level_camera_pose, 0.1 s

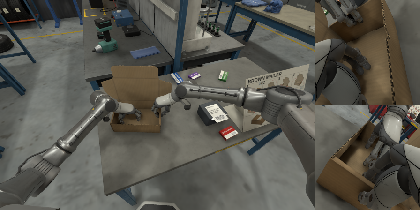R 13 636 476, -13 99 1, -99 -13 -1, 5, tips 17 39 134, 26 60 135, 6 60 133, -11 47 60. L -157 679 464, 1 100 1, -94 1 -34, 72, tips 11 -6 134, 25 -95 135, 6 -94 135, -11 -43 70. Base. Head 3 49. Camera 697, 0 76 65, 100 0 0
R503659369487599501401487499005t500500500i500500500m500500500r500500500 L461670366501600501406501466072t500500500i500500500m500500500r500500500 B500500500 E500500

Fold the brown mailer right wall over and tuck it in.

R503662369488599500401488500000t497516495i499495498m500492496 L461672366502600501406503466073m500499500r500500501
